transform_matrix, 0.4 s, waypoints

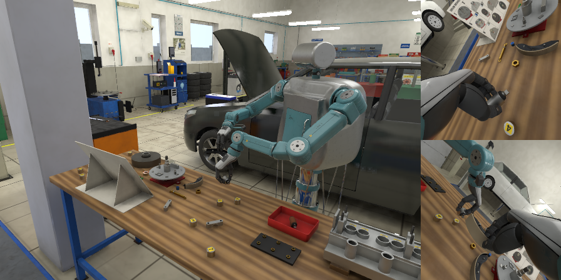R 450 -203 207, 27 24 -93, 70 62 36, 1, tips 15 39 125, 24 55 126, 7 55 125. L 499 -2 123, -20 1 -98, -98 2 20, 19, tips 15 -27 124, 24 -61 125, 6 -61 125. Base. Camera 954 1096 715, -31 -90 -31, -95 32 1
right matrix: -0.661 0.700 0.270 0.450 0.750 0.617 0.239 -0.203 0.000 0.360 -0.933 0.207; gripper: 0.001; thumb: 0.015 0.039 0.125; index: 0.024 0.055 0.126; middle: 0.007 0.055 0.125
left matrix: -0.017 -0.980 -0.200 0.499 -1.000 0.016 0.005 -0.002 -0.002 0.200 -0.980 0.123; gripper: 0.019; thumb: 0.015 -0.027 0.124; index: 0.024 -0.061 0.125; middle: 0.006 -0.061 0.125
base: 0.000 0.000 0.000

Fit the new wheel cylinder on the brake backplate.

right matrix: -0.661 0.699 0.271 0.449 0.750 0.617 0.239 -0.202 0.000 0.362 -0.932 0.208; gripper: 0.000; thumb: 0.018 0.058 0.117; index: 0.022 0.046 0.122; middle: 0.006 0.046 0.120
left matrix: -0.014 -0.980 -0.200 0.499 -1.000 0.014 0.003 -0.002 -0.001 0.200 -0.980 0.123; gripper: 0.005; thumb: 0.016 -0.045 0.119; index: 0.023 -0.053 0.122; middle: 0.006 -0.051 0.121
base: 0.025 -0.035 0.035
